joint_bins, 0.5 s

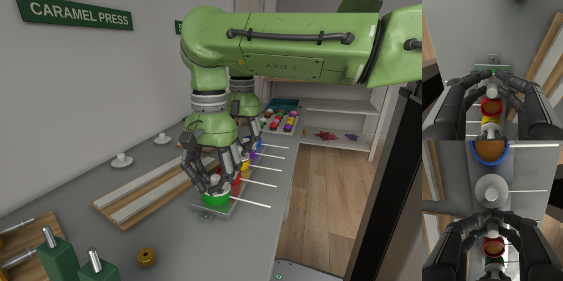R joints -47 -29 37 92 137 124 4, 273 9 56, 0 0 -100, -100 1 0, 0, tips 18 -9 144, 18 7 143, -18 16 146, -18 -16 146. L joints -2 -49 40 104 141 117 -37, 273 191 56, 0 0 -100, 100 0 0, 4, tips 18 11 144, 18 -9 143, -18 -17 146, -18 16 146. Torso joints 813. Base. Camera 117 515 298, 40 -83 -39, -91 -42 -3

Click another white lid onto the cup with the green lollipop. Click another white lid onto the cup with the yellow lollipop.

129 135 117 121 138 112 136 2 128 127 128 128 130 128 128 129 129 128 126 129 128 136 119 119 135 114 135 5 128 128 128 128 127 129 128 127 128 128 129 128 127 128 128 128
